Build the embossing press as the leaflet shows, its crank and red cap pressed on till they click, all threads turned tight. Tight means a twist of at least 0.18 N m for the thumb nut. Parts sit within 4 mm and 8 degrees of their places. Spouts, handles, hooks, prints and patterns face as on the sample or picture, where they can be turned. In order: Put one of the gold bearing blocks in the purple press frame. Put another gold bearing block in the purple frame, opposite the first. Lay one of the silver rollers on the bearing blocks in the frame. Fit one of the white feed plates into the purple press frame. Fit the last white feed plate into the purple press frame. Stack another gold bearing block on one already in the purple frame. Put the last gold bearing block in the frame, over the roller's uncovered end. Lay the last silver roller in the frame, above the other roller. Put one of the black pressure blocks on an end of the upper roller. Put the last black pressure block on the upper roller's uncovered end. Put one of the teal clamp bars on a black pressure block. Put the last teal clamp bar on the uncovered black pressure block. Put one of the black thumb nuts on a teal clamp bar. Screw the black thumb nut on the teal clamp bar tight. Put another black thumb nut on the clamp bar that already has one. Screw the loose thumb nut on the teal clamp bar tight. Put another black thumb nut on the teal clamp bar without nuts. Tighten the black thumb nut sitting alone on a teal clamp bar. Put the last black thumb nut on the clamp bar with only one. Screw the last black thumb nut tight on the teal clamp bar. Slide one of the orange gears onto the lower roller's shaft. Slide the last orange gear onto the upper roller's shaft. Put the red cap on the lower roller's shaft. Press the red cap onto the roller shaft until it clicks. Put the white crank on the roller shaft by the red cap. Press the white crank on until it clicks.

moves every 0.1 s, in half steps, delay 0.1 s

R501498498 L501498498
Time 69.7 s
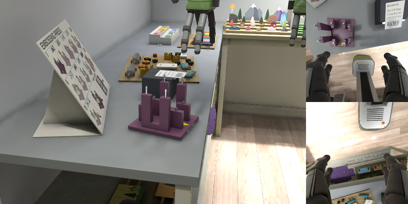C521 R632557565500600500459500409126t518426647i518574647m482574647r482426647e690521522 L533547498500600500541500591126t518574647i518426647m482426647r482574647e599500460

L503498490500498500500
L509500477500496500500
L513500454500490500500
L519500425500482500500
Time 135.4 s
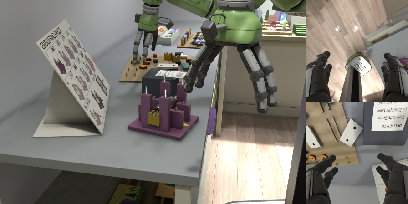C521 R492574581483597517475513404102t518441647i518559646m482559647r482441647e576532568 L534550401500600500425500566126t518574647i518426647m482426647r482574647e588511451

R530540586509496505500
R541538579507496504500
R544536566505496503500
R533526546505496503500
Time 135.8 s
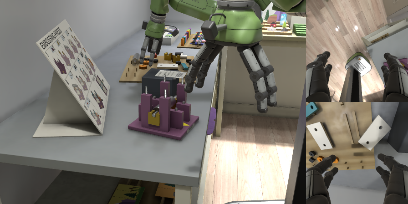C521 R500583597480596521477516404102t518441647i518559646m482559647r482441647e586536571 L535550401500600500425500566126t518574647i518426647m482426647r482574647e588511451

R521518527
hold
hold
hold
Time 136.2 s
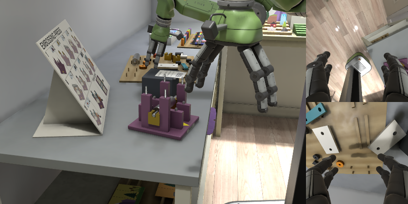C521 R501584599480596522478517404102t518441647i518559646m482559647r482441647e589537571 L534550401500600500425500566126t518574647i518426647m482426647r482574647e588511451

R502498501
R503500502
R503510502
R503522499
R503530499
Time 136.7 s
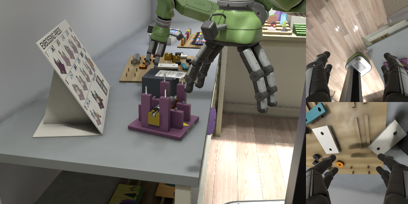C521 R501586600480596522478517404102t518441647i518559646m482559647r482441647e589537571 L535550401500600500425500566126t518574647i518426647m482426647r482574647e588511451

R503532499
R503524499
R503514499
R502508501
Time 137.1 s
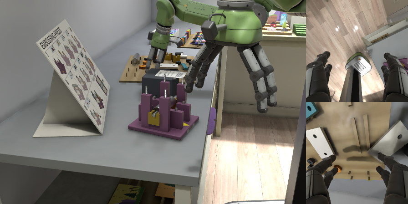C521 R502592599480596522478517404102t518441647i518559646m482559647r482441647e590538571 L534550401500600500425500566126t518574647i518426647m482426647r482574647e588511451

R503504502
R504500505
R508498507
R512498512
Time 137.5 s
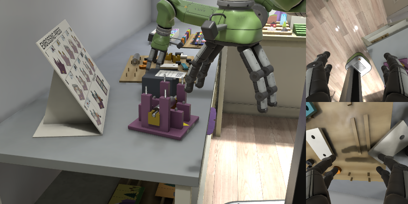C521 R502592600480596522478517404102t518441647i518559646m482559647r482441647e590538571 L534550401500600500425500566126t518574647i518426647m482426647r482574647e588511451

R512498514
R512496514
R512496514
R512496514
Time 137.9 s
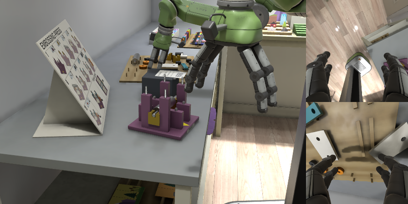C521 R504592602480596521478517404103t518441647i518559646m482559647r482441647e592538571 L534550401500600500425500566126t518574647i518426647m482426647r482574647e588511451

R512496514
R516498516
R516500519
R518500520
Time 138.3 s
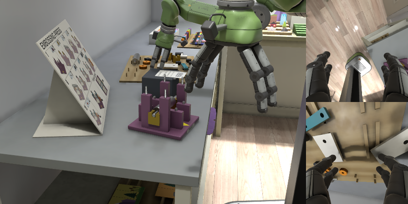C521 R507591606480596521478517404103t518441647i518560646m482559647r482441647e594538571 L534550401500600500425500566126t518574647i518426647m482426647r482574647e588511451

R518500520i500498501
R519500523
R517500522
R517500522i500498501
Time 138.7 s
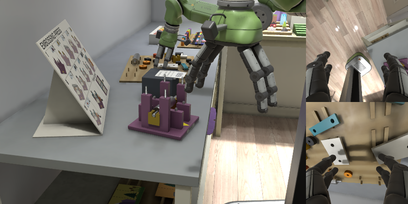C521 R511591611480596521478517404103t518441647i518559647m482559647r482441647e596538570 L534550401500600500425500566126t518574647i518426647m482426647r482574647e588511451

R518500520i500498500
R516500519
R514498515
R508496510
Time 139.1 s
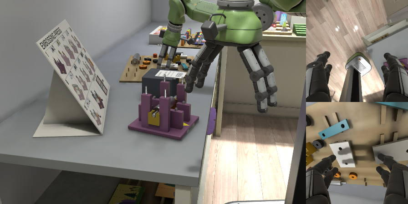C521 R514591614480596521478517404101t518441647i518558647m482559647r482441647e597538570 L534550401500600500425500566126t518574647i518426647m482426647r482574647e588511451

R503490502
R498482492497500498500i500501500
R494478480494500494500
R485482463488502488500
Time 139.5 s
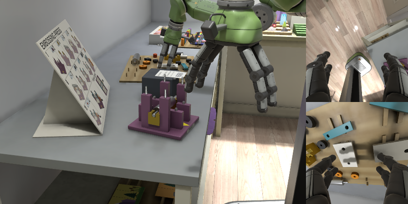C521 R514589614481596520478516404101t518441647i518558647m482559647r482441647e595538571 L534550401500600500425500566126t518574647i518426647m482426647r482574647e588511451

R480490448483502485500
R477494442480502483500
R479496443481502481500
R482496452483502485500
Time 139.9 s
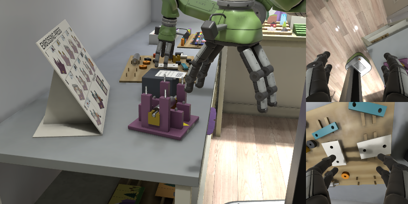C521 R510587602492599508478507403102t518441647i518558647m482559647r482441647e586536573 L534550401500600500425500566126t518574647i518426647m482426647r482574647e588511451

R488496462486502489500
R495498478491500492500
R499498495497500498500
hold
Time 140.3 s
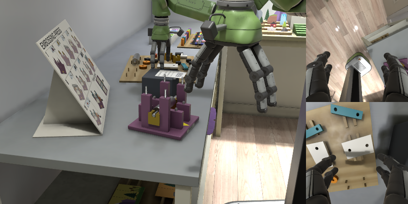C521 R507587595500600501477501403102t518441647i518558647m482559647r482441647e581534574 L534550401500600500425500566126t518574647i518426647m482426647r482574647e588511451

hold
R503500499500496500500
R504500498500492500500
R505500496500484500500
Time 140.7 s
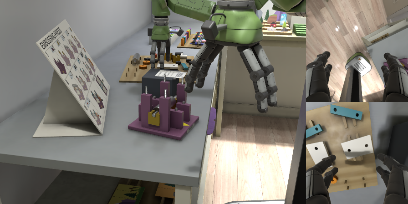C521 R507587595500600500479500402102t518441647i518558647m482559647r482441647e581534574 L534550401500600500425500566126t518574647i518426647m482426647r482574647e588511451

R504500493500478500500
R505500491500476500500
R505500491498476499500
R504498493498480499500
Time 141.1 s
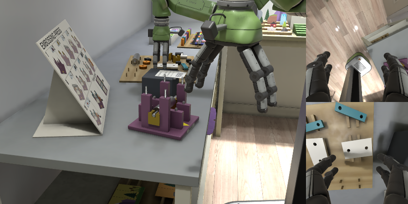C521 R508587593500600500495500400102t518441647i518558647m482559647r482441647e582534573 L534550401500600500425500566126t518574647i518426647m482426647r482574647e588511451

R504500498499488502500
R503500499
hold
hold
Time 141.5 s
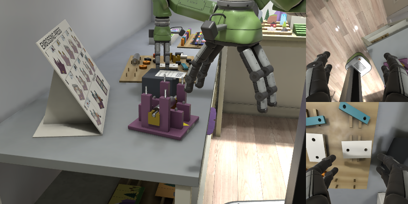C521 R508587592500600500502500400102t518441647i518558647m482559647r482441647e583534573 L534550401500600500425500566126t518574647i518426647m482426647r482574647e588511451

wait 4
R503500499
hold
hold
hold
R502504501
R502514501501500498500
R502526501
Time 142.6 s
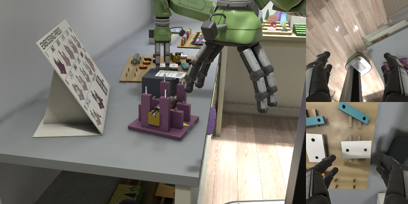C521 R509588592500600500502500400102t518441647i518558647m482559647r482441647e583534573 L534550401500600500425500566126t518574647i518426647m482426647r482574647e588511451

R502532501500498500500
R502532501
R502530501
R502522501
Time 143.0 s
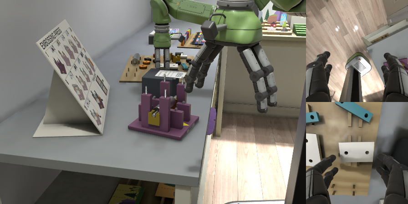C521 R509596592501600500503500400102t518441647i518558647m482559647r482441647e583536573 L534550401500600500425500566126t518574647i518426647m482426647r482574647e588511451

R502510501
R502504501
hold
hold
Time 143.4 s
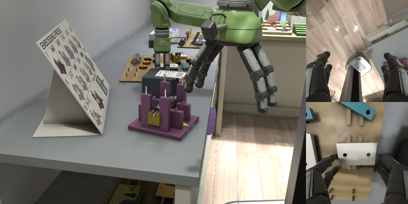C521 R509597592501600500503500400102t518441647i518558647m482559647r482441647e583536573 L534550401500600500425500566126t518574647i518426647m482426647r482574647e588511451

hold
Rt500505500i500496500m500495500r500505500
Rm500491500
Ri500496500m500496500r500505500
Rt500502500i500495500m500496500r500505500
Rt500502500m500497500r500505500
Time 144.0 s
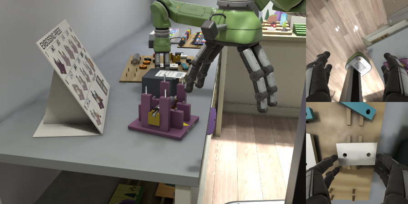C521 R509597592500600500503500400093t518445647i518555647m482553647r482446647e583536573 L534550401500600500425500566126t518574647i518426647m482426647r482574647e588511451

Ri500495500
Rt500503500
Rt500502500i500501500
Rt500513500i500481499m500481499r500520499
Rt500526498i500461495m500462494r500538494
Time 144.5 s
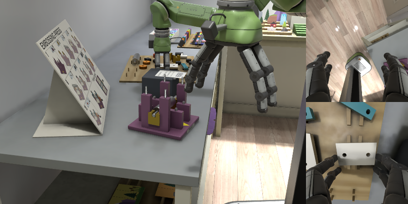C521 R509597592500600500503500400087t518448647i518551647m482546647r482454647e583536573 L534550401500600500425500566126t518574647i518426647m482426647r482574647e588511451

Rt500531496i500453490m500458490r500543490
Rt500524498i500465495m500481496r500519496
Rt500516499i500477498m500509503r500496501
Rt500510500i500484500m500523507r500485504
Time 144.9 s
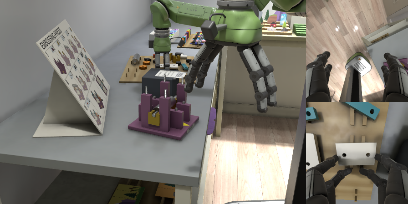C521 R509597593501600500503500400085t518449647i518549647m482515642r482483643e583536573 L534549401500600500425500566126t518574647i518426647m482426647r482574647e588511451

Rt500507500i500488500m500523505r500480504
Rt500505500i500492500m500517502r500484502
R502498501t500502500i500495500m500513500r500487500
R502494501i500497500m500510500r500490500
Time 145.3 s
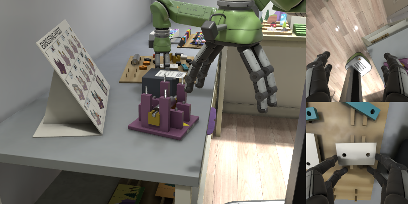C521 R509597592500600500503500400086t518448646i518550647m482537647r482464647e583536573 L534550401500600500425500566126t518574647i518426647m482426647r482574647e588511451

R502486501t500501501i500498500m500508500r500492500
R502476501i500498500
R502468501t500501500i500499500m500504500r500496500
R503470499500502500500t500501500
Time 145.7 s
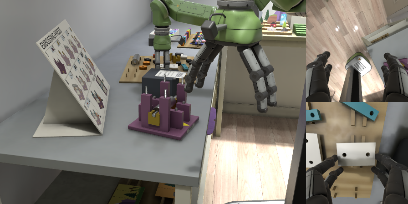C521 R508593592500600500503500400088t518446647i518551647m482547647r482454647e583535573 L534550401500600500425500566126t518574647i518426647m482426647r482574647e588511451

R503478499r500498500
R502488501500500500500i500499500m500502500
Rm500501500
R502498501t500504500i500496500m500497500r500503500
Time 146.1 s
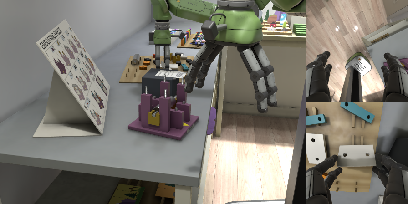C521 R509590592500600500502500400089t518446647i518551647m482548647r482453647e583535573 L534550401500600500425500566126t518574647i518426647m482426647r482574647e588511451

Rt500507500i500491500m500492500r500508500
Rt500509500i500487500m500489499r500511499
R500502500t500506500i500490500m500494500r500506500
R500504500t500508500i500489500m500496500r500504500
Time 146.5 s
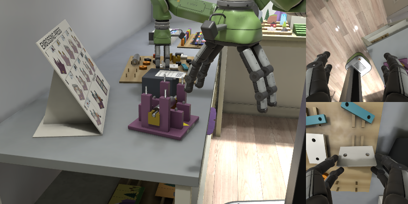C521 R509590592500600500502500400087t518448647i518550647m482540647r482461646e583535573 L534550401500600500425500566126t518574647i518426647m482426647r482574647e588511451

R497506501t500507500i500491500m500501500r500499500
R493508500t500506500i500492500m500502500r500498500
R493510500t500505500i500493500m500503500r500496500
R493512500t500504500i500494500m500503500
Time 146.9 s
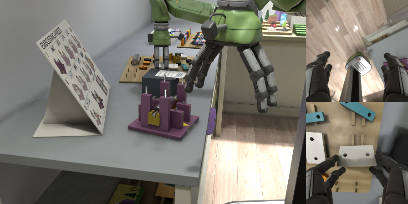C521 R507592592500600500502500400087t518448646i518551646m482540647r482461646e581535573 L534550401500600500425500566126t518574647i518426647m482426647r482574647e588511451

R493512500m500503500r500497500
R496514500i500495500m500503500
R499514502r500498500
R499514502t500503500
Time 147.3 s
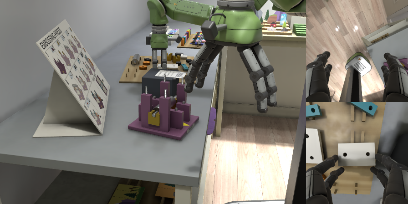C521 R506595592501600500502500400087t518448646i518551646m482544647r482458646e580535574 L534550401500600500425500566126t518574647i518426647m482426647r482574647e588511451

R500510500
R502506501m500501500r500499500
R502504501
hold
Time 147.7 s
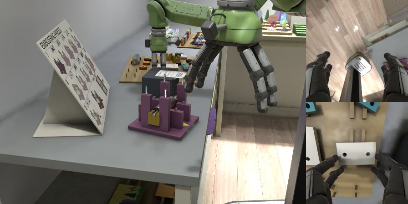C521 R505597592500600500502500400087t518447646i518551646m482544647r482457646e580535574 L534550401500600500425500566126t518574647i518426647m482426647r482574647e588511451

hold
Rt500490500i500509500m500511500r500489500
Rt500485499i500512499m500513500r500487500
Rt500484498i500514499m500512500r500488500
Rt500495500i500506500r500492500
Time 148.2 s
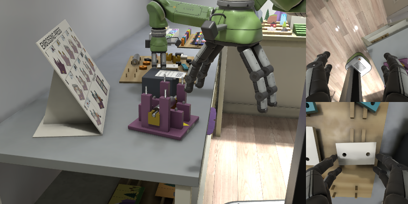C521 R505597592500600500502500400107t518436646i518559646m482555647r482447647e580535574 L534550401500600500425500566126t518574647i518426647m482426647r482574647e588511451

Rt500505501i500499501
Rt500508502i500496501
hold
Rt500503500i500498500
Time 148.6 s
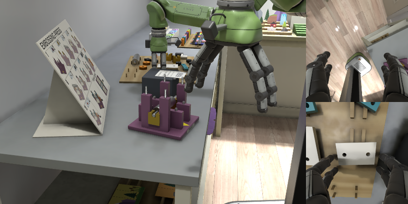C521 R505597592500600500502500400105t518439647i518561647m482558647r482441647e580535574 L534550401500600500425500566126t518574647i518426647m482426647r482574647e588511451

hold
Ri500499500
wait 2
R504500500499500497500
R506500501500500496500
R508500502500500493500
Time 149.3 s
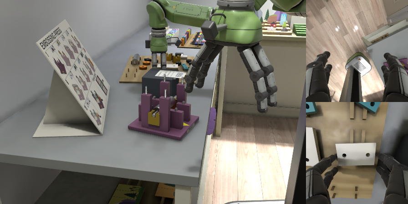C521 R506597592503600500502500400103t518441646i518559647m482558647r482441647e579535574 L534550401500600500425500566126t518574647i518426647m482426647r482574647e588511451

R508500502500500493500
R503500502500500496500
R502500501
hold
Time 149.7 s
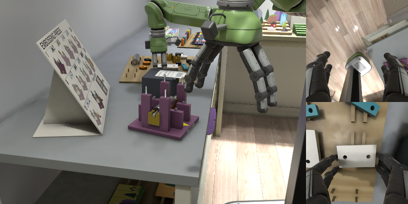C521 R507598593506600500502500400103t518441646i518559647m482558647r482441647e578535574 L534550401500600500425500566126t518574647i518426647m482426647r482574647e588511451

hold
Rt500503500i500497500m500498500r500502500
Rt500508500i500492500m500493500r500508500
Rt500512500i500488500m500489500r500511500
Rt500503501i500494501m500495501r500506501
Rt500513501i500479500m500480500r500520500
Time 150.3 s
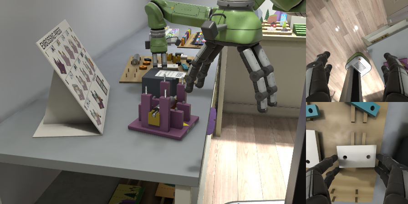C521 R507598593506600500502500400088t518448647i518552647m482550647r482450647e578535574 L534550401500600500425500566126t518574647i518426647m482426647r482574647e588511451

Rt500526498i500459494m500462494r500538494
Rt500537493i500448487m500452487r500548487
Rt500533495i500453490m500470491r500530491
Rt500535494i500454489m500488496r500510497
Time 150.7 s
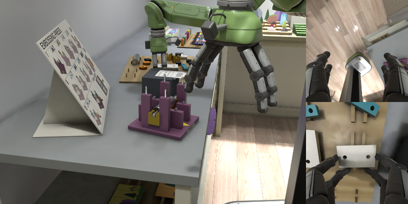C521 R507598592506600500503500400084t518450647i518550647m482515642r482493638e578535574 L534550401500600500425500566126t518574647i518426647m482426647r482574647e588511451

Rt500527496i500464494m500504501r500488505
Rt500520498i500473497m500514503r500479507
Rt501514499i500480498m500521504r500476506
R501494503t501511500i500482499r500480504
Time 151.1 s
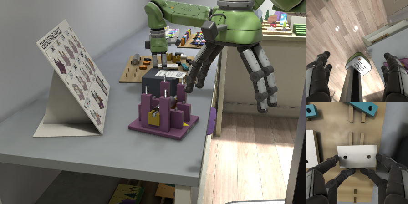C521 R507598593506600500503500400085t518451647i518552647m482525645r482477645e578535574 L534550401500600500425500566126t518574647i518426647m482426647r482574647e588511451

R501490503t500510500i500484500m500512502r500486502
R502480501t500509500i500486500m500507500r500491501
R502472501t500508500i500487500m500505500r500493500
R502472501t500507500i500488500m500504500r500495500
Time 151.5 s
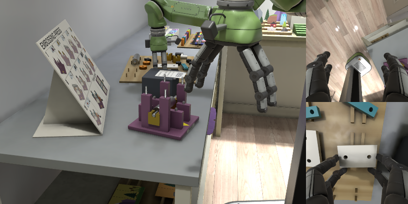C521 R507595593506600500502500400086t518451647i518552646m482537647r482463647e578534574 L534550401500600500425500566126t518574647i518426647m482426647r482574647e588511451

R502480501m500504500r500496500
R502490501i500489500
Rt500507500r500498500
Rm500502500
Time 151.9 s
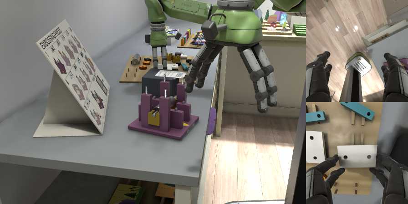C521 R507591593506600500502500400086t518450646i518553646m482541646r482459646e578534574 L534550401500600500425500566126t518574647i518426647m482426647r482574647e588511451

hold
R500496500i500490500r500499500
R499486497t500506500
R494476491r500499500
R479464476500502500500
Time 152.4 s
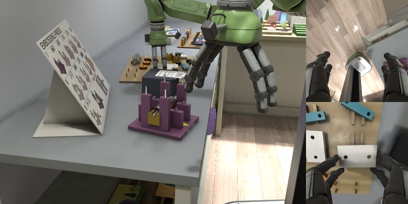C521 R506589593506600500502500400086t518450646i518553646m482542646r482458646e577533574 L534550401500600500425500566126t518574647i518426647m482426647r482574647e588511451

R462454458499506497500
R446452442499508497500
R439454431498510499500
R449456425498512499500
